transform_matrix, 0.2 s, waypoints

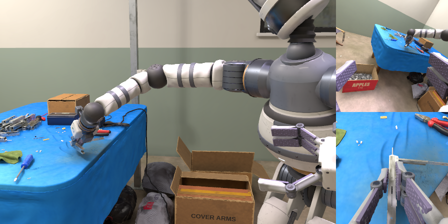R 436 -661 56, 1 -77 -63, -100 -1 0, 12. L 358 118 212, 37 -92 -12, -83 -39 39, 120. Camera 818 420 415, -59 -78 -22, -79 61 0
right matrix: 0.008 -1.000 0.011 0.436 -0.633 -0.014 -0.774 -0.661 0.774 -0.001 -0.633 0.056; gripper: 0.012
left matrix: 0.406 -0.835 0.372 0.358 0.046 -0.388 -0.921 0.118 0.913 0.391 -0.119 0.212; gripper: 0.120

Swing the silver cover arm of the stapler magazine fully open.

right matrix: 0.091 -0.990 0.112 0.442 -0.627 -0.144 -0.766 -0.620 0.774 -0.001 -0.633 0.086; gripper: 0.000
left matrix: 0.407 -0.834 0.373 0.358 0.046 -0.389 -0.920 0.118 0.912 0.391 -0.120 0.212; gripper: 0.080
